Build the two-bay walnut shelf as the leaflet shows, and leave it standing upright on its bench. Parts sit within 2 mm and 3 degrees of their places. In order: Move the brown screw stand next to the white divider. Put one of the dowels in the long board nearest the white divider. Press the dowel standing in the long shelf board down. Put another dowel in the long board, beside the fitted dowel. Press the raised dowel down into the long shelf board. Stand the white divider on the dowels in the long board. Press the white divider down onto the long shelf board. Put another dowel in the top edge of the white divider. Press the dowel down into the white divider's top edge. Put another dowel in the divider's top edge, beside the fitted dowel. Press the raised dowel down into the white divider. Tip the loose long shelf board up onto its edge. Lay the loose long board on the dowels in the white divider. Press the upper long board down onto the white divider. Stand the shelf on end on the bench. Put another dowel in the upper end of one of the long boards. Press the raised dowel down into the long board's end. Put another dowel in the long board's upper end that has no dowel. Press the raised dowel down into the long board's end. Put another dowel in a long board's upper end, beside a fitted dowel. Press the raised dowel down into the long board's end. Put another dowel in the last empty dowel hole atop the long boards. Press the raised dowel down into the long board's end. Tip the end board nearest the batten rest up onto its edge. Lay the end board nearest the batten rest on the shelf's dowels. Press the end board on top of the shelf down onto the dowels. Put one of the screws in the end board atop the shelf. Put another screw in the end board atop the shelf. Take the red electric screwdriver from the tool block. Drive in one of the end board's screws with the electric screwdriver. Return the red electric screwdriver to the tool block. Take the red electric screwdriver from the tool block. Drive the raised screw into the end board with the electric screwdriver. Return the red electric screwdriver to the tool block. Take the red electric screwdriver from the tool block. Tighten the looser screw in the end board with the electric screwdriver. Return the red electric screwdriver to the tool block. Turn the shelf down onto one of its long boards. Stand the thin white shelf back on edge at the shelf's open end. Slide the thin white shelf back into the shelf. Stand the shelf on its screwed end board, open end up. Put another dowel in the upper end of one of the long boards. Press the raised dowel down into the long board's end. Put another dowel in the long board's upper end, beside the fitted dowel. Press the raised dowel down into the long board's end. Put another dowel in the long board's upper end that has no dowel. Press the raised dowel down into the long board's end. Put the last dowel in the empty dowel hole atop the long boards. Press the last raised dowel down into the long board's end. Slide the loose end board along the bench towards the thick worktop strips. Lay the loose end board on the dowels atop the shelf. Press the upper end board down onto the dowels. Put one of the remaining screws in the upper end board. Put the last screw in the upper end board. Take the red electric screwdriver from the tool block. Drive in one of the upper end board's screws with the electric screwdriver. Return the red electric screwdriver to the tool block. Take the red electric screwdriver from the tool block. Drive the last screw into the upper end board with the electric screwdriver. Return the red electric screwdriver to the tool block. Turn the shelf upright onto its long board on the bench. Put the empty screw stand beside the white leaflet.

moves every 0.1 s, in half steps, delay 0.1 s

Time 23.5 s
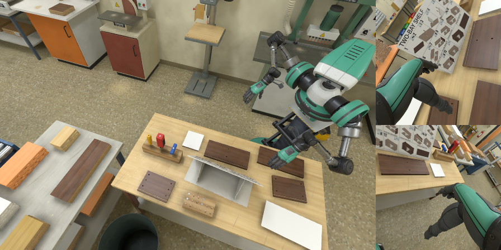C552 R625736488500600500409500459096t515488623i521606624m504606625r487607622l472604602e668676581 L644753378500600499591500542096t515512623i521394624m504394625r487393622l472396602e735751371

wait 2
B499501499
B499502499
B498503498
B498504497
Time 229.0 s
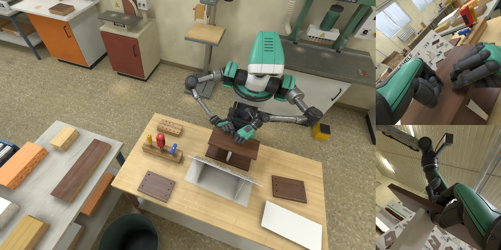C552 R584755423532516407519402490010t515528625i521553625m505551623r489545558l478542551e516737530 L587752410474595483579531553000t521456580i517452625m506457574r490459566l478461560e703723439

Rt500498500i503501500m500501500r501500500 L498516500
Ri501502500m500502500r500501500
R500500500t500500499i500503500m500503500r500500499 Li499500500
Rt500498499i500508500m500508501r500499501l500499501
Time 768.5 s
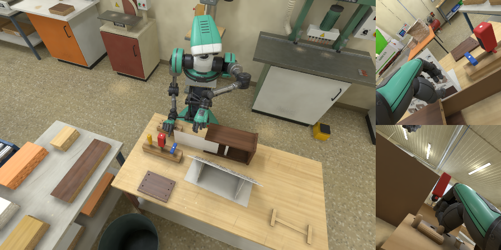C552 R478783441486544411487410458000t521545580i517548625m506544574r490540566l477539560e479802576 L526740425498597477534522592022t515472624i524434626m507435625r490460566l479461559e604710507

hold
R517496492498502502500e515500492
R534490484498504502500e515498482
R541488483496504501500e511496477
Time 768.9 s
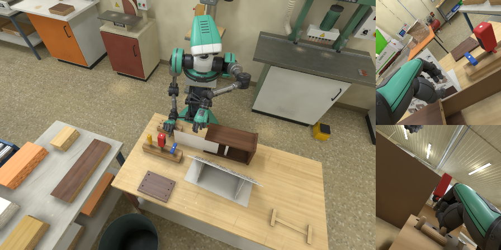C552 R481783439485544411487410458000t520544580i517548625m506544574r490540566l477539560e480802574 L525740425498597477534522592022t515472624i524434626m507435625r490460566l479461559e604710507

R538488485496504501500e501494478
R534494488e494494481
R530494490i500499500e494496483
R534498490e492494481
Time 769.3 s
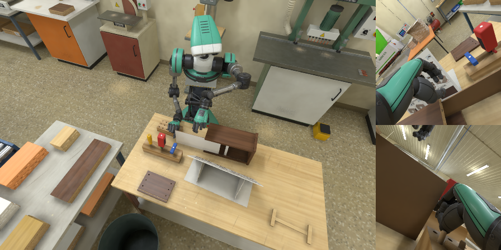C552 R488781436483542411487409460000t520544581i517548625m506544574r490540566l477539560e480801570 L526740424498597477534522592022t515472624i524434626m507435625r490460566l479461559e604710507

R542498487e491492475 L500500500
R548496484e494490471
R552498485i499501500e496488467
R552498485e498486467
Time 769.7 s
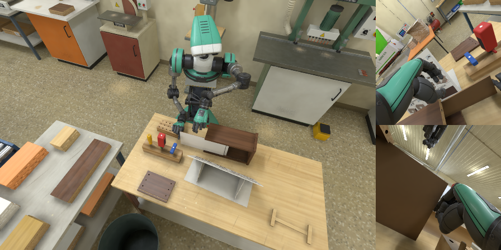C552 R498781433483542411487409460000t520544580i517546624m506544574r490540566l477539560e479799564 L526740424498597477534522592022t515472624i524434626m507435625r490460566l479461559e604710507

R550498485e499486466
R550498485t501501500e501486464
R550500485e503484464
R552498485i499503501e507480463
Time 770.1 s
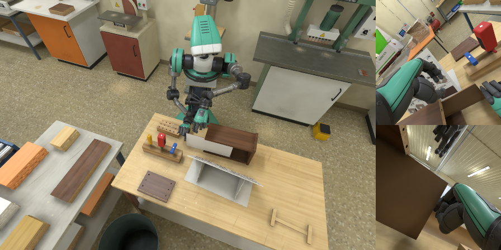C552 R508781430483542411487409460000t521544580i518546624m506544574r490540566l477539560e479795557 L525740424498597477534522592022t515472624i524434626m507435625r490460566l479461559e604711507

R552496485e509480463
R550496485i499504501e513480463
R550498485e522482469
R550498485i499503501
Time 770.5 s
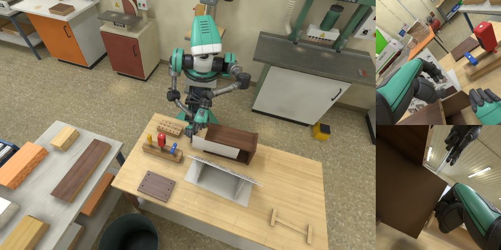C552 R519780426483542411487409460000t521544580i517547624m506544574r490540566l477539560e482791549 L525740424498597477534522592022t515472624i524434626m507435625r490460566l479461559e604710507

R552498485i499504501
R552498485e530478472
R548498484e523474467
R540498487e518476470
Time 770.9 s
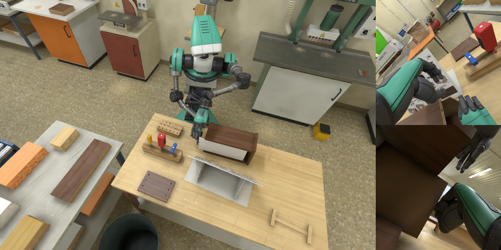C552 R530780423483541411487409460000t521544580i517548624m506544574r490540566l477539560e489787543 L526740424498597477534522592022t515472624i524434626m507435625r490460566l479461559e604710507

R532498490i499504501e515480478
R523498493e510484483
R519498494e508486485
R519500496i499504501e508486487
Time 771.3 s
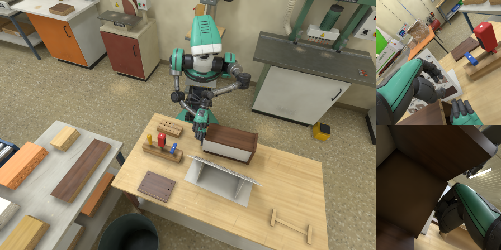C552 R536780421483542411487409460000t521544580i517548625m506544574r490540566l477539560e491783539 L525740424498597477534522592022t515472624i524434626m507435625r490460566l479461559e604710507

R517498496e508486487
R512498498i499504501
hold
hold
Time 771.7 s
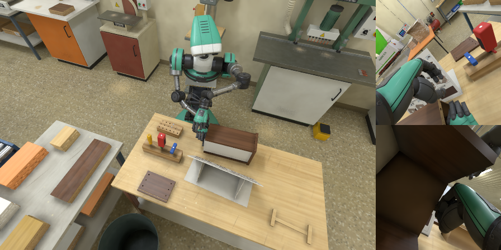C552 R537780420482542411487409460000t521544580i517549625m506544574r490540566l477539560e492781537 L525740424498597477534522592022t515472624i524434626m507435625r490460566l479461559e604710507

hold
R490502503500498498500e478502499 L495480520502506498500
R475504509502496498500i499502500e456504500 L491456541507512495500
R462504515502496500500e446510509 L484434560511518493500
R463500523502496500500i500501500 L478424572513520492500
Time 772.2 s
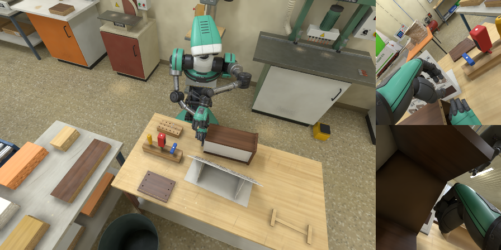C552 R534780421484543411487410459000t521544580i517548625m506544574r490540566l477539560e485782538 L524734430499598481539518590022t515472624i524434626m507435625r490460566l479461559e604707508

R473490539i500501500 L478420578515522490500
R485478552500498498500 L477418580515524490500
R493478552 L478418578517524492500
R497482540500500500500i500502501 L480422574515522492500
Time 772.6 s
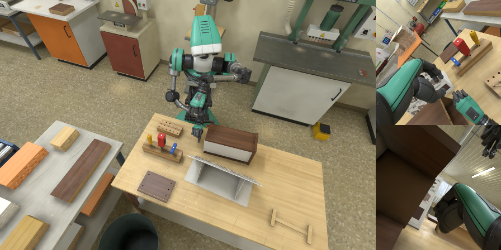C552 R529778430487543411487410458000t521544580i518546624m506544574r490540566l477539560e477787544 L520717447502600491554506584022t515472624i524434626m507435625r490460566l479461559e601699511

R499490522 L482436562513518494500
L486452547511514495500
L493474523506508497500
hold
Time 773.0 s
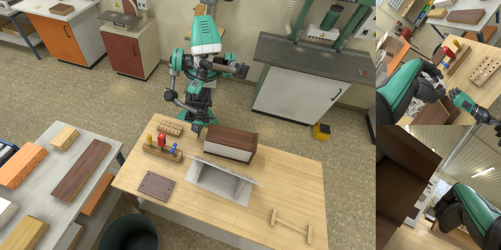C552 R529776434486543411487410458000t521544580i518548625m506544574r490540566l477539560e476788546 L516705459506600499564497577022t515472624i524434626m507435625r490460566l479461559e596694513

hold
hold
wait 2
L500500502
L499498504
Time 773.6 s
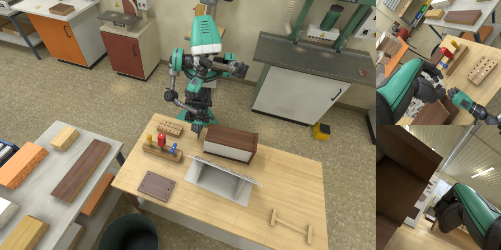C552 R529776434486543411487410458000t521544580i518548625m506544574r490540566l477539560e476788545 L516705459506600499565496576022t515472624i524434626m507435625r490460566l479461559e596694513

L500498502
hold
hold
R486474500504498499500
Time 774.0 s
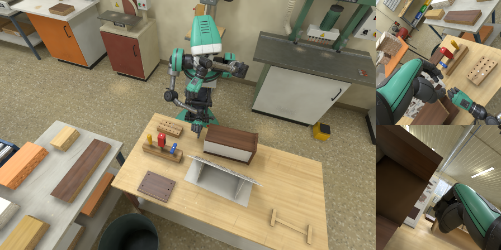C552 R529776434486543411487410458000t521544580i518548625m506544574r490540566l477539560e476788545 L516705459506600499564496576022t515472624i524434626m507435625r490460566l479461559e596694513

R467448502507496495500
R451422504511494491500e456486494
R444408509513494492500e449478491
R443400521513492490500e449476491
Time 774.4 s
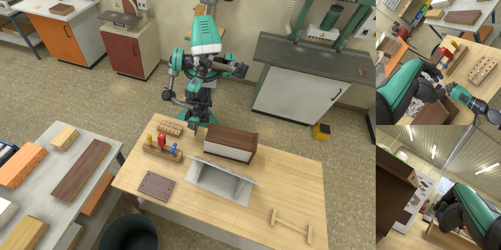C552 R520762435492550414485414451000t521544580i518548625m506544574r490540566l477539560e468785544 L516705459506600499565496576022t515472624i524434626m507435625r490460566l479461559e596694513

R443402533515492490500e450476493
R449408548516492488500e452476498
R455416563516492488500e456476500
R463426578518490488500e459480503
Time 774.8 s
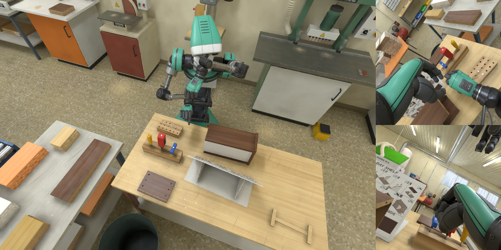C552 R509743445502560420481422441000t521544580i518548625m506544574r490540566l477539560e458780544 L516705459506600499565496576022t515472624i524434626m507435625r490460566l479461559e596694513

R468434589520490487500e466482501
R472438591520490487500
R474438591520490487500
R473430583520490487500
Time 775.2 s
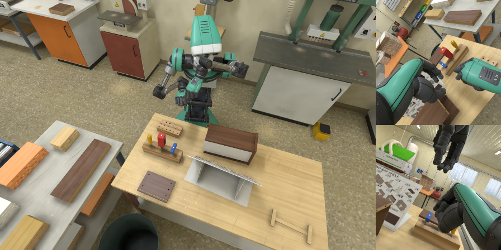C552 R504729464514569429479432430000t521544580i518548625m506544574r490540566l477539560e452777544 L516705459506600499565496576022t515472624i524434626m507435625r490460566l479461559e596694513

R471418567520492488500
R470406540517492490500
R470396516515492490500
R471390492515494490500
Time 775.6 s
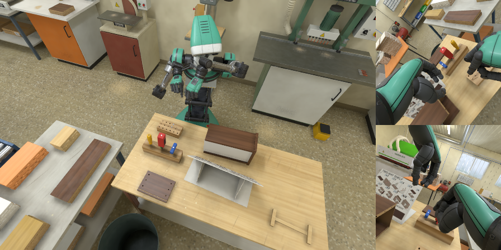C552 R498711474524575439478443421000t521544580i518548625m506544574r490540566l477539560e454764533 L516705459506600499564496576022t515472624i524434626m507435625r490460566l479461559e596694513

R473390474513494492500
R475392462513494492500
R476394456511494489500
R476396454511494489500
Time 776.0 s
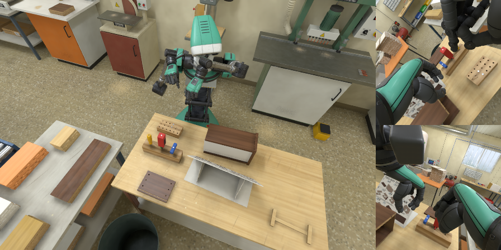C552 R493688468532580449479453414000t521544580i518548625m506544574r490540566l477539560e458742523 L516705459506600499564496576022t515472624i524434626m507435625r490460566l479461559e596694513

R476402454511496491500
R481418461507496493500
R486440472505498495500
R492468485
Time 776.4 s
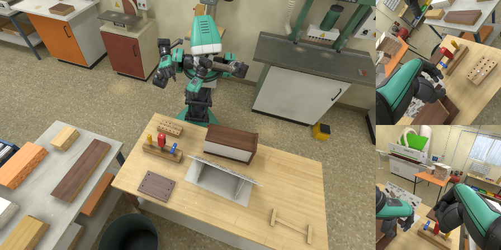C552 R489670460539581456481461410000t521544580i518548625m506544574r490540566l477539560e461723521 L516705459506600499564496576022t515472624i524434626m507435625r490460566l479461559e596694513

R497490494
hold
hold
hold
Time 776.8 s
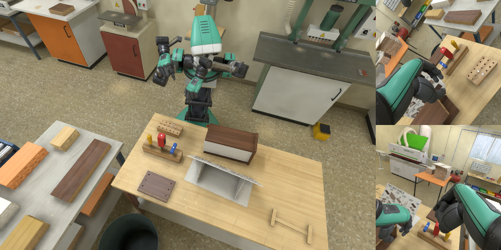C552 R488669459539581456480461410000t521544580i518548625m506544574r490540566l477539560e461722521 L516705459506600499564496576022t515472624i524434626m507435625r490460566l479461559e596694513

hold
R498500500
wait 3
R500498500 B501502500
B502508500
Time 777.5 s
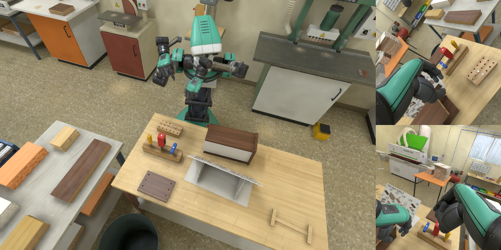C552 R488669459538581456480461410000t521544580i518548625m506544574r490540566l477539560e461722521 L516705459506600499564496576022t515472624i524434626m507435625r490460566l479461559e596694513

B505518500
B508528499
B510537499
B512545499
